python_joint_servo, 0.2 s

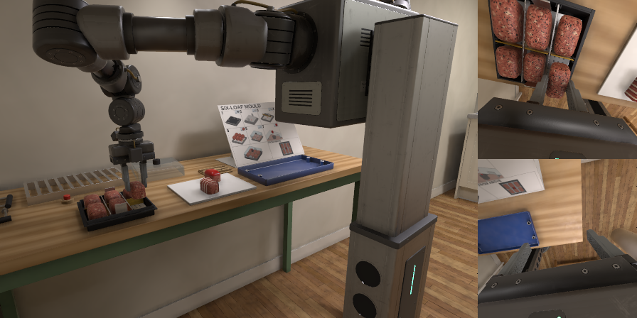R joints -29 127 23 115 -65 24 137, 427 -467 1163, 0 0 -100, 0 -100 0, 110. L joints 99 71 -120 116 -70 -6 -50, 389 467 964, 0 0 -100, -6 -100 0, 35. Torso joints 839. Base. Camera -410 699 1237, 77 -58 -25, -60 -80 -2
right.servo_j([-0.509, 2.223, 0.399, 2.006, -1.135, 0.417, 2.395])
right.gripper.move(0.110)
left.servo_j([1.733, 1.231, -2.092, 2.023, -1.213, -0.105, -0.868])
left.gripper.move(0.035)
torso.move(0.839)
base.move(0.000, 0.000, 0.000)

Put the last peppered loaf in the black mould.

right.servo_j([-0.501, 2.225, 0.399, 2.003, -1.141, 0.426, 2.391])
left.servo_j([1.724, 1.215, -2.141, 2.005, -1.157, -0.123, -0.879])
left.gripper.move(0.034)
torso.move(0.835)
